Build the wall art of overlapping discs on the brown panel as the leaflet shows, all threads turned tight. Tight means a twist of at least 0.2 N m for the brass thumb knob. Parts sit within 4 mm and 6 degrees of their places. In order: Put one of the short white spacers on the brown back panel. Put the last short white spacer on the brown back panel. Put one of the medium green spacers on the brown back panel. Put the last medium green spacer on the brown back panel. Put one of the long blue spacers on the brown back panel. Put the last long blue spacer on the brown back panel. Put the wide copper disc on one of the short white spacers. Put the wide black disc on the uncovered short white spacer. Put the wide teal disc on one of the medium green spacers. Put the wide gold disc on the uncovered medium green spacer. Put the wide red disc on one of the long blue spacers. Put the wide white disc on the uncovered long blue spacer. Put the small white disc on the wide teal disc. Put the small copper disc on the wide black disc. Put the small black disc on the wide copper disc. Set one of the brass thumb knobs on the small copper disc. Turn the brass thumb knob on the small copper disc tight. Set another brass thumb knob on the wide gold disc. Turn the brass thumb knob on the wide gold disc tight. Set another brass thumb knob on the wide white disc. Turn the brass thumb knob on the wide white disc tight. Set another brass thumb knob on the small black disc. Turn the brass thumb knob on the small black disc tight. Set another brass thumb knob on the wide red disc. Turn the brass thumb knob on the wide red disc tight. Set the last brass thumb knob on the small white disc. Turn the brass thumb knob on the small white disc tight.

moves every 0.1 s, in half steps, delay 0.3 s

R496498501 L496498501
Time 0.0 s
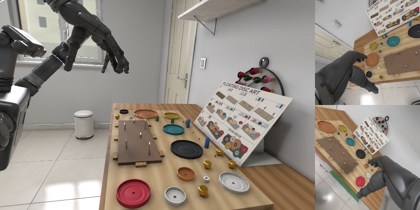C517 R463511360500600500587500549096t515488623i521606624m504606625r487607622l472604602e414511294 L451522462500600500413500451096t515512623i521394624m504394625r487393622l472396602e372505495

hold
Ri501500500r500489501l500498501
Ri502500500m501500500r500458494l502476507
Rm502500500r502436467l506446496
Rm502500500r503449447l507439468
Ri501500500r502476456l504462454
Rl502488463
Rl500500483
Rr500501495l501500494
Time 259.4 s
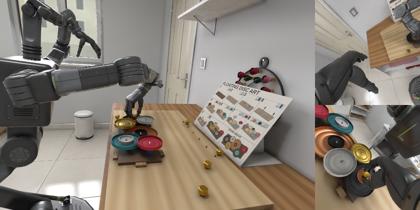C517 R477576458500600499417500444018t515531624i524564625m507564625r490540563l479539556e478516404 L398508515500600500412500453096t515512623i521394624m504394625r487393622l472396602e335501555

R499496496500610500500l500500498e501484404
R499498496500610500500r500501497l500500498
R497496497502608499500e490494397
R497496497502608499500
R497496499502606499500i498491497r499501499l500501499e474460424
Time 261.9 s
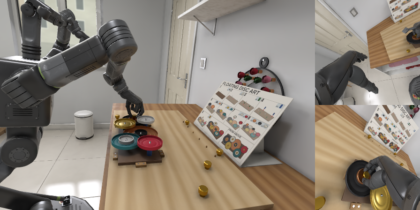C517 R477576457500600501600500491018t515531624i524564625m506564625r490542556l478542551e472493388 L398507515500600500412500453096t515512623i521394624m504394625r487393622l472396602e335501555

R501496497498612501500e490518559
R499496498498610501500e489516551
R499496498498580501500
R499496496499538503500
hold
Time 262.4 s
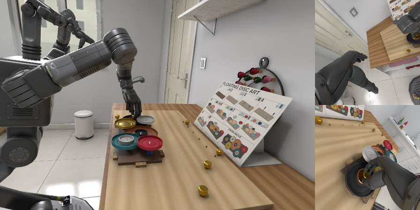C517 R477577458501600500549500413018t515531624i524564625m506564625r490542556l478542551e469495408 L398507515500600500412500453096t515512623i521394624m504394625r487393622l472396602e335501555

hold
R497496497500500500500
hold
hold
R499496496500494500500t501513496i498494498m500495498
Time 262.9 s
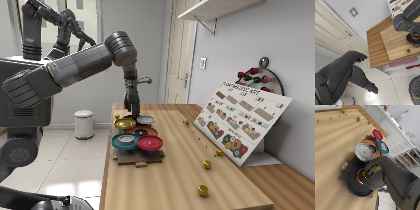C517 R477577458500600500525500403018t516531624i524564625m506563625r490542556l478542551e469497412 L398507515500600500412500453096t515512623i521394624m504394625r487393622l472396602e335501555

R499496496500484500500t500503500i500498500m500499500
R499494496500464500500t500499500i500501500m500501500
R499492496500442500500t500499500i500501500m500502500e496478482
R499492496500418500500t499499500i500502500m500502500e495470470
R499496496500400500500t499498500i500502500m500503500e501470451
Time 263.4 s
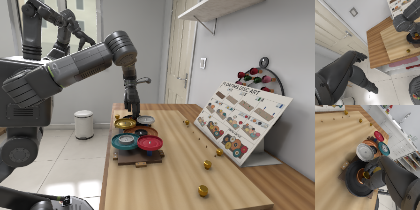C517 R477576458500600500532500405020t516530625i524565625m506564625r490542556l478542551e468497412 L398507515500600500412500453096t515512623i521394624m504394625r487393622l472396602e335501555

R499498496500392500500t499497500i500503500m500503500
R499498498500390500500t500496500r500499501l500499501
R499498498501390502500i500501500r500497503e514494412
R499498498501390502500t500499499r500498506l501498505
R499498496502390499500l501499503e513510391
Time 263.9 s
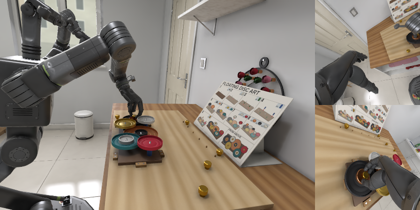C517 R477576457500600500590500457027t516526625i524568625m506568625r490542556l478542551e469491402 L398507515500600500412500453096t515512623i521394624m504394625r487393622l472396602e335501555

R500498496502390499500t499500500i499500500m501501500l500499503
R500498496500394500500r500500502l500499504e505526394
R501498497501398502500r500500502
R501498497503412501500r500500502l501500503e491510435
R503498497503428501500r500500502
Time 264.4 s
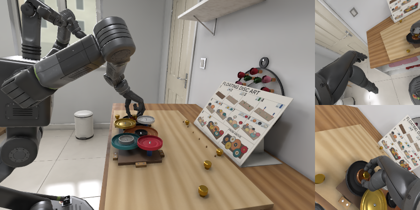C517 R477575457500600499586500551030t515525624i524569625m506569625r490540562l478540555e472493377 L398507515501600500412500453096t515512623i521394624m504394625r487393622l472396602e335501555

R502498499501436502500r500500502
R503498501501438502500l500500501e512540470
R503498501502436499500e524574468
R503498497502432499500e528594472
R503500497500430500500e530598489
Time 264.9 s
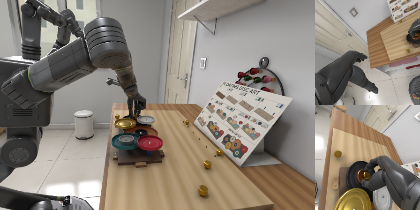C517 R477575457500600499532501595030t515524625i523569625m507569625r490540565l479539559e471497362 L398507515500600500412500453096t515512623i521394624m504394625r487393622l472396602e335502555

R501500497500420500500e528604507
R499500498500410500500e527592533
R500498500500400500500
R500498500500394500500
R500498500502390499500
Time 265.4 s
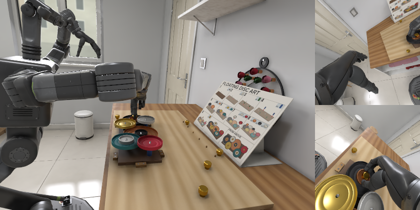C517 R477575457500600500469500595030t515524625i523569625m507569625r490540566l479539560e478519358 L398507515500600500412500453096t515512623i521394624m504394625r487393622l472396602e335502555

R498498501502388499500e513508604
R498498501500388500500
R500498500499386498500e499486607
R500500500499386496500
R500498500499388496500e486470595
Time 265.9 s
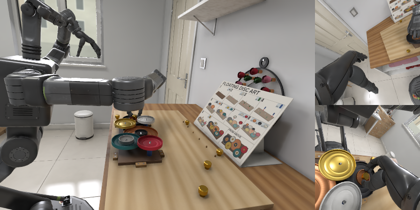C517 R477575457499600501405499531030t515524625i523569625m507569625r490540566l479539560e483529376 L398507515500600500412500453096t515512623i521394624m504394625r487393622l472396602e335501555

R498498501499390496500e477440583
R499500498499390496500e470418575
R501500497499390496500e471432560
R501498497499390498500e478456538
R501498497499420498500
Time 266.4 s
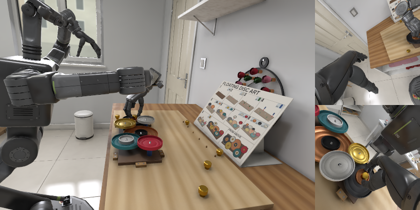C517 R477576458499600501422500438030t515524625i523569625m507569625r490540566l479539560e480523400 L398507515500600500412500453096t515512623i521394624m504394625r487393622l472396602e335501555

R501498497499462498500
hold
R499498498500500500500
R499498496
Rt500505500i500497500m500496500
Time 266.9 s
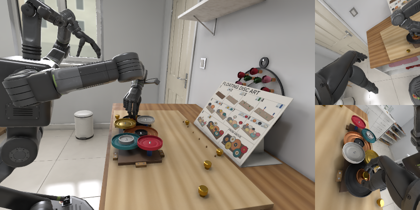C517 R477576458500600500477500403030t515524625i523569625m507569625r490540566l479539560e476513409 L398507515500600500412500453096t515512623i521394624m504394625r487393622l472396602e335501555

R499500496t500506500i500496500m500495500
R499502498500504500500t500506500i500496500m500495500
R499502498500514500500t500501500i500496500m500495500
R500500496500528500500i500496500m500495500
R500498496500548500500t500504499i500499500m500499500e504504492
R501498497502568499500t502513497i500497499m499497498r500500499l500500498
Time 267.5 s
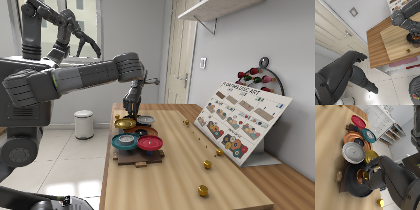C517 R477576457500600500476500403022t515528625i523566625m507565625r490540566l479539560e476514409 L398507515500600500412500453096t515512623i521394624m504394625r487393622l472396602e335501555

R499500498502588499500t503521494i499495498m499494497r500500497l501500497e511506472
R499500496500602500500t504523493i499492498m499491496
R500498496500610500500t504521493i498492498r500500497l501501497e517508436
R500498494501612502500t504521493i498491497r500500497e516502422
R498498494503610501500m500491497l500500498
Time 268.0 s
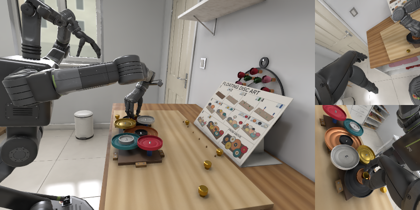C517 R477576458500600500434500425019t514530625i524564625m506563625r490540565l479539558e478515406 L398508515500600500412500453096t515512623i521394624m504394625r487393622l472396602e335501555

R498498494502610499500r500500497l500500498e506490402
R498498494500610500500
R496498495500610500500t505521493r500501497l500501498
R496498495502610499500
R496498495502608499500
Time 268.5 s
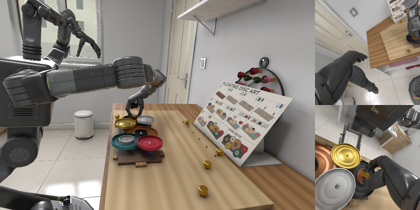C517 R478576457501600500401501512018t513530624i523564625m506563625r490540560l479540555e481516386 L398507515500600500412500453096t515512623i521394624m504394625r487393622l472396602e335501555

R496498495503606501500t506521493m500491496r500501498l500501498
R496498495502600499500e467438452
R494496496502586499500
R493498498500572500500i499490497r499502499e458400513
R494498500500566500500
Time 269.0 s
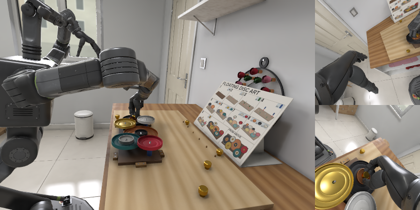C517 R478576457500600499454501589018t513531624i523564625m506563625r490541557l478541552e477510364 L398507515500600500412500453096t515512623i521394624m504394625r487393622l472396602e335502555

R495496498499558498500e447396552
R495496498499548498500e464436535
R495498498500540500500e482470520
R495498498500538500500e495490508
R495498498499538498500e507510497
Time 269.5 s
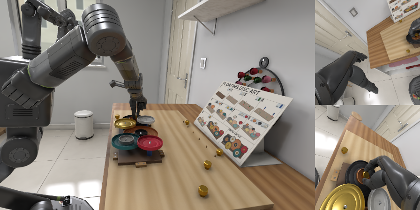C517 R478576457500600500517500599018t514531624i524565625m506563625r490543556l478542551e466486368 L398507515500600500412500453096t515512623i521394624m504394625r487393622l472396602e335501555

R495498498499544498500e520528490
R496498500500564500500e533548498
R496498500500588500500e544562520
R496496500499604498500e536546557
R496496501499610498500
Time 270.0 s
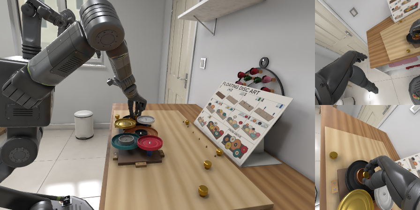C517 R478577457500600500551501586018t514531624i524565625m506563625r490543556l478542551e466486369 L398507515500600500412500453096t515512623i521394624m504394625r487393622l472396602e335501555

R496496501499610498500e496488610
R498496501499610498500
R498496501499608498500e485494604
R500496500497608499500
R500496500497610499500
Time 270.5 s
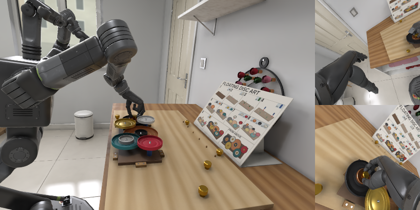C517 R477576457499600501599501515018t515531624i524565625m506563625r490543556l478542551e472493384 L398507515500600500412500453096t515512623i521394624m504394625r487393622l472396602e335502555

R500496500500612500500e492522569
R502496499500610500500e487514558
R502496499500606500500
R501496497497570499500e492508531
R501496497498530501500
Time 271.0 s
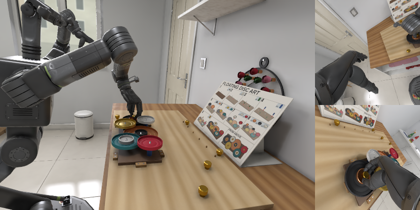C517 R477577457500600500569500427018t515531624i524565625m506563625r490543556l478542551e470495406 L398507515500600500412500453096t515512623i521394624m504394625r487393622l472396602e335501555

R501496497500506500500
hold
hold
R501496497500494500500t502511497i499494498m500495498
R500496496500484500500t500501500i500499500m500499500
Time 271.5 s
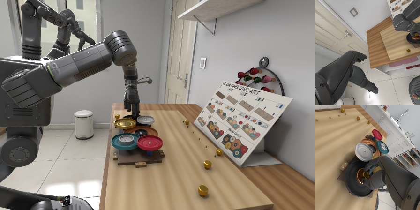C517 R477577458500600500524500403018t515531624i524565625m506563625r490543556l478542551e468497412 L398507515500600500412500453096t515512623i521394624m504394625r487393622l472396602e335501555

R500494496500464500500t500499500i500501500m500501500
R499492498500440500500t500499500i500502500m500502500
R499494498500416500500t500499500i500503500m500503500
R499496496502398499500t500498500i500503500m500503500e502474452
R499496496502390499500t500497500i500503500m500504500
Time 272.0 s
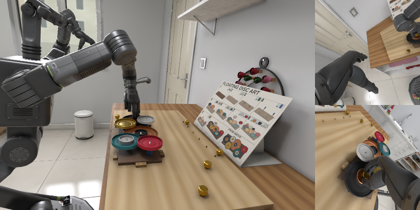C517 R477576457500600500535500406021t515528625i524565625m506563625r490543556l478542551e468496411 L398507515500600500412500453096t515512623i521394624m504394625r487393622l472396602e335501555

R499496496500390500500i500501500m500502500
R499498496500392500500t500498500m500502500r500498504l500499504e512494417
R499498498500390500500r500499504l500499503
R499498498502390499500r500498507l501498506e512510393
R500498496502390499500l501499503
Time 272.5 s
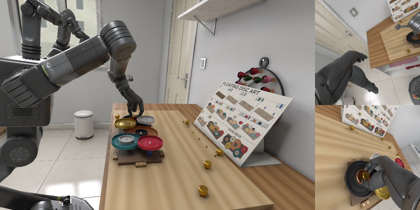C517 R477576457500600500594500467028t515525625i524569625m506568625r490543556l478542551e470491397 L398507515500600500412500453096t515512623i521394624m504394625r487393622l472396602e335501555

R500498496502394499500r500500504l500500503e505526392
R500500496501398502500r500500502l500500502
R501498497501410502500r500500502e493512434
R503498497501426502500
R502498499503436501500r500500502l501500501
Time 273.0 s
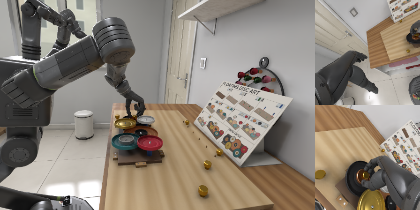C517 R477575457500600500581500558029t515525625i524569625m506569625r490541563l478540557e472495372 L398507515500600500412500453096t515512623i521394624m504394625r487393622l472396602e335502555

R502500499502438499500e509538473
R502498499502436499500e521570471
R502498499500434500500e528590477
R502498499500430500500e530598489
R501500497500420500500e529606509
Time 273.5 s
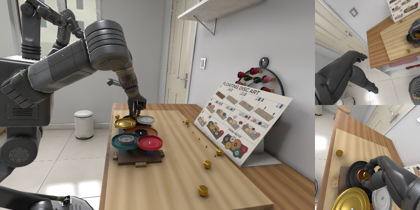C517 R477575457500600500526500596029t515525625i524569625m506569625r490541566l479539559e472499360 L398507515500600500412500453096t515512623i521394624m504394625r487393622l472396602e335502555

R501498497500410500500e526590531
R501500497500400500500
R500498500500392500500
R499498503500390500500
R499498503500390500500e512510602
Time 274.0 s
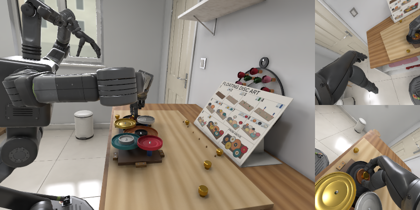C517 R478575457500600499462501592030t515525625i524569625m506569625r490541566l479539559e479523359 L398507515500600500412500453096t515512623i521394624m504394625r487393622l472396602e335501555

R498500501500388500500e506494607
R500498500499386498500e498486605
R500498500499388498500e493486601
R500496500499388496500e485466593
R500498500499388496500e476436586
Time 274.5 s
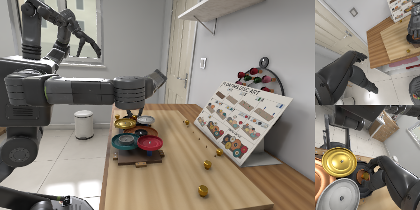C517 R478575457499600500402499522030t515525625i524569625m506569625r490541566l479539559e483529382 L398507515500600500412500453096t515512623i521394624m504394625r487393622l472396602e335501555

R499500498499390496500e471424571
R501502497499388496500e471438555
R500500496499390498500
R501498497499420498500e489482521
R501498497499462498500
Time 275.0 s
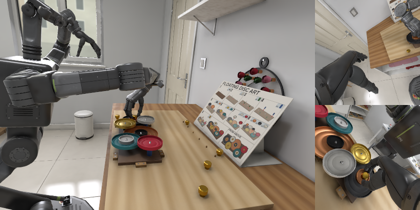C517 R477576457499600500428500431030t515525625i524569625m506569625r490541566l479539559e479519404 L398507515500600500412500453096t515512623i521394624m504394625r487393622l472396602e335501555

hold
hold
hold
R499498498500502500500t500505500i500497500m500496500
R497498499500504500500t500506500i500496500m500495500
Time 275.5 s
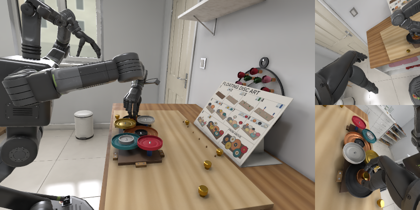C517 R478576457500600500477500403030t515525625i524569625m506569625r490541566l479539559e476514409 L398507515500600500412500453096t515512623i521394624m504394625r487393622l472396602e335501555

R499500498502512499500t500506499i500496500m500495500
R499500498502522499500t500501499i499496500m500495500
R500498496500544500500i499495500m500499500e504506494
R499498496500564500500t501504499i499499500m500498499
R501498497502586499500t502513497i499497499m500496498r500500498l500500499e511506477
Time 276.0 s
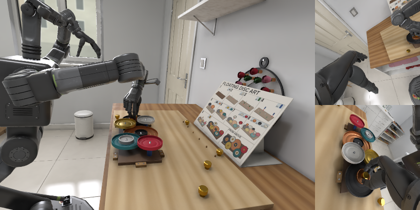C517 R478576458500600500471500404022t515529625i524565625m506565625r490541566l479539559e476514409 L398507515500600500412500453096t515512623i521394624m504394625r487393622l472396602e335501555

R499498498503600501500t503520495i499494498m500492497r500500497l500500497
R500498496501610502500t503521493i499492497m499491496e516506441
R500498496501610502500t503520494i499490497r500500497
R499498496500610500500m499491496r500500497l501501498e511494415
R499496496502610499500l501501498
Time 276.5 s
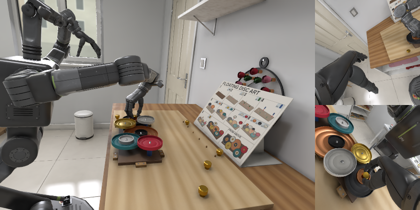C517 R478576458500600500417500444019t515530624i524564625m507563625r490541564l478540557e478516404 L398507515500600500412500453096t515512623i521394624m504394625r487393622l472396602e335501555

R499496496502612499500r500500497l501501498e501484399
R498498494502612499500l500500498
R498498494502610499500r500501497l500500498e490492397
R497496497502608499500
R497496497502606499500r500501498l500501498e474462424
